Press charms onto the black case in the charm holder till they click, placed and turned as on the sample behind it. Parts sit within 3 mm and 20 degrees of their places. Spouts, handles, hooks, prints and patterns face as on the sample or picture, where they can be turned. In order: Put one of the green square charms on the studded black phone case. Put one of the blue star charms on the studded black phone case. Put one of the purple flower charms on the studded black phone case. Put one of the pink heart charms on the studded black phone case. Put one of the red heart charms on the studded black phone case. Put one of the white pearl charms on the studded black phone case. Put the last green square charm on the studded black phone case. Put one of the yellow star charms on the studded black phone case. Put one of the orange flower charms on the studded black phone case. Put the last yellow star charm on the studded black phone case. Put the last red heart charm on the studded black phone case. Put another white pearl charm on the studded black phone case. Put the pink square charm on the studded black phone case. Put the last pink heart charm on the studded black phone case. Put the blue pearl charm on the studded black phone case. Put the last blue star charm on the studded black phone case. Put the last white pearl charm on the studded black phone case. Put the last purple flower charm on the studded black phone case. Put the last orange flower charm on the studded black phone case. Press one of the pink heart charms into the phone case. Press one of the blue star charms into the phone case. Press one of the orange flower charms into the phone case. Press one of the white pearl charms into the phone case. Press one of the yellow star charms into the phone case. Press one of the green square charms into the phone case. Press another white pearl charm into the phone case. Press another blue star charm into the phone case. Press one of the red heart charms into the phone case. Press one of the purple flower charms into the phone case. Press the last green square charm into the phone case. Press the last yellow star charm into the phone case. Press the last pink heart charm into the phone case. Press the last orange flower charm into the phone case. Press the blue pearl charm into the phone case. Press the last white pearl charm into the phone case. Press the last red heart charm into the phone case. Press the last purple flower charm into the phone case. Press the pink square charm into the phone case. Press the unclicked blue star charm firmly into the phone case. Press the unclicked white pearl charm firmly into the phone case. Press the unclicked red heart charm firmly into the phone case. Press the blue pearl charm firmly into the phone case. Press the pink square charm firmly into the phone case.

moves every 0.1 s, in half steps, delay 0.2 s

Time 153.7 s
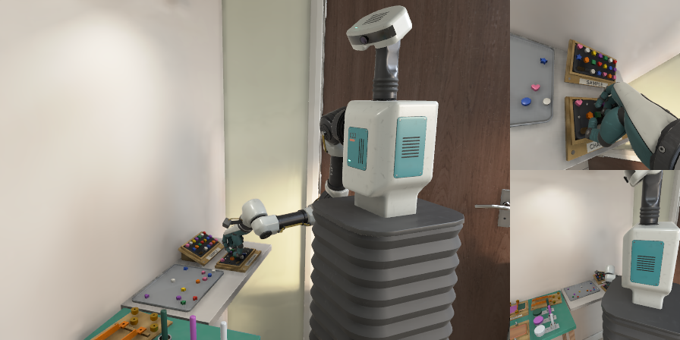C511 R479646590498600503436496576012t517528606i518566608m507543573r490540565l478539559e574598593

R469498458500466500500
R462498450500462500500
R459496447500462500500
R457496444499462503500
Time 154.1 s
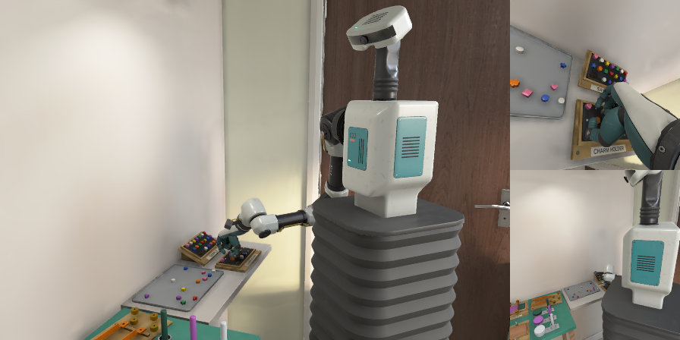C511 R475646584497600503423496563011t517528606i518566608m507543574r490540566l479539560e573600591

R456498442499462503500
R456498442500462500500
R456496442500462500500
R457498444500462500500
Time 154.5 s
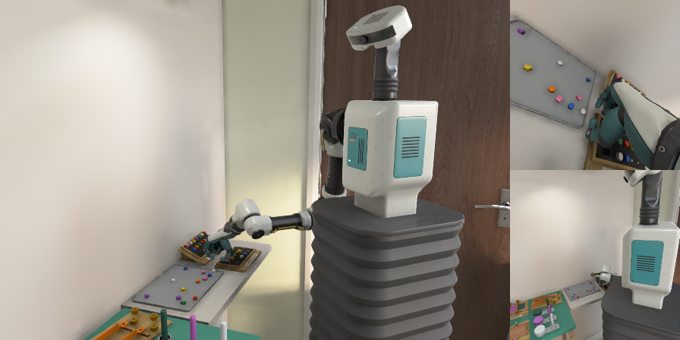C511 R466646573496600502408496540011t517528606i518566607m507543574r490540566l479539560e568603584

R456498442500462500500
R456498442500462500500
R459500443498462501500
R459504443498462501500
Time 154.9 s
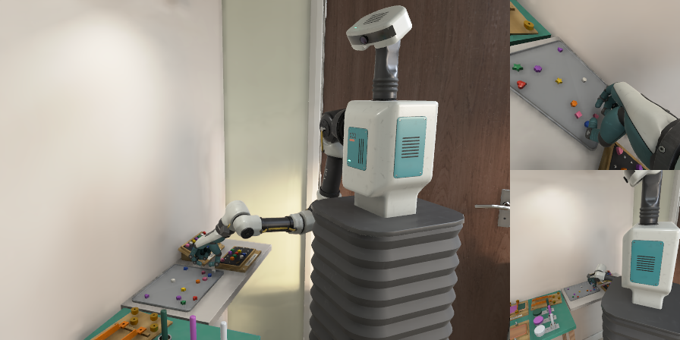C511 R457646561496600501401496513011t517528606i518566607m507543574r490540566l479539560e561605577

R460510444500462500500
R462514450501462502500
R469518458501462502500
R475516466498462501500
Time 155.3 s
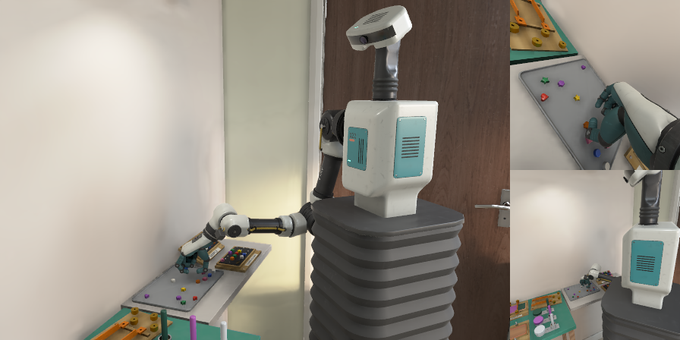C511 R448647550496600500401496486011t517528606i518566607m507543574r490540566l479539560e552605570

R482514475498466501500
R487510484500472500500
R494508489500480500500
R497502495500488500500
